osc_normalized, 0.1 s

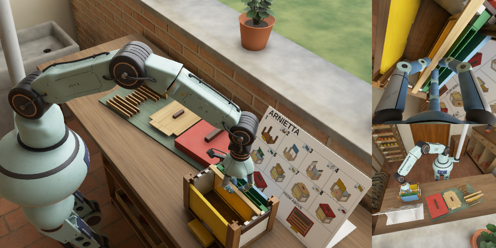R 512 -388 151, -1 1 -100, 97 26 -1, 17, tips 0 -16 147, 14 10 147, -14 10 147. Base. Camera 81 -1082 1131, 27 70 -66, 93 -36 0

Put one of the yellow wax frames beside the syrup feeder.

[0.000, 0.004, -0.007, 0.000, 0.000, 0.000, 0.97, 0.000, 0.000, 0.000, 0.000, 0.000, 0.000, 0.000, 0.000, 0.000, 0.000, 0.000, 0.000]
